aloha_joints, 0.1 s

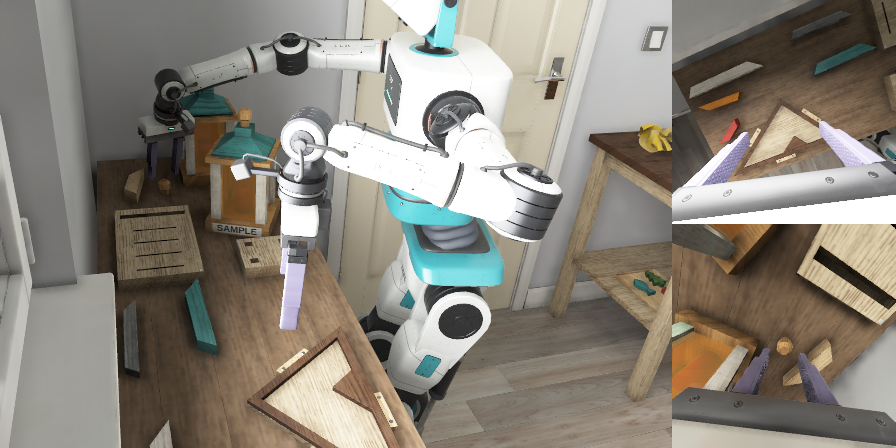R joints 89 10 -117 32 -82 71 -101, 678 -251 67, 15 -21 -97, 82 58 0, 52. L joints 49 97 -36 108 98 -98 15, 346 499 235, 6 0 -100, 2 -100 0, 128. Torso joints 378. Base. Camera 357 1299 816, -8 -87 -49, -100 5 8
[0.856, 1.690, -0.625, 1.883, 1.704, -1.713, 0.265, 1.00, 1.554, 0.172, -2.050, 0.565, -1.430, 1.244, -1.765, 0.41, 0.378, 0.000, 0.000, 0.000]

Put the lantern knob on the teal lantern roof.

[0.856, 1.690, -0.624, 1.882, 1.704, -1.714, 0.264, 1.00, 1.527, 0.157, -2.049, 0.532, -1.432, 1.230, -1.775, 0.41, 0.378, 0.000, 0.000, 0.000]
